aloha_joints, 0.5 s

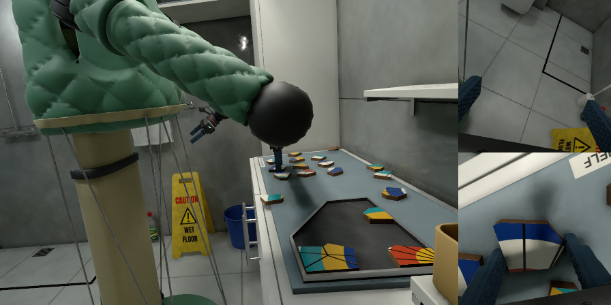R joints 56 18 -93 113 -126 90 99, 493 128 31, 0 0 -100, 6 100 0, 64. L joints 8 97 -73 141 91 -77 64, 64 433 122, -82 -14 -55, -29 94 20, 110. Torso joints 858. Camera 515 -878 305, -20 96 -20, 98 18 -11
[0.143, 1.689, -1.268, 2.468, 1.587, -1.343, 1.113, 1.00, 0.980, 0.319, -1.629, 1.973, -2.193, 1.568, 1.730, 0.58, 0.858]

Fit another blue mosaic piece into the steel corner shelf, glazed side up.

[0.143, 1.688, -1.268, 2.469, 1.586, -1.343, 1.114, 1.00, 1.007, 0.347, -1.602, 2.023, -2.154, 1.599, 1.726, 0.49, 0.858]
